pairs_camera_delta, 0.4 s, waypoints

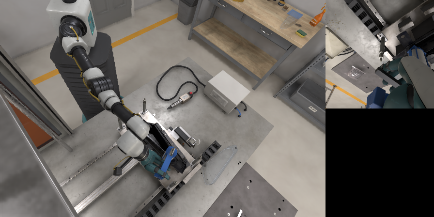R 9 279 724, 82 57 -1, -19 29 94, 70, tips 16 8 125, 24 104 125, 3 82 126, -18 74 125, -30 83 109. Base. Camera 1182, 11 -50 -86

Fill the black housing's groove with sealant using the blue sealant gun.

position x=-1 y=-3 z=+0 rotation rx=+1.2 ry=+0.9 rz=-0.1 grip=-27 thumb thumb_x=+1 thumb_y=+10 thumb_z=+0 index index_x=+1 index_y=-21 index_z=+3 middle middle_x=+0 middle_y=-15 middle_z=+0 ring ring_x=+1 ring_y=-11 ring_z=-1 little little_x=+7 little_y=-5 little_z=+1 | base forward=+0 left=+0 turn_left=+0.1
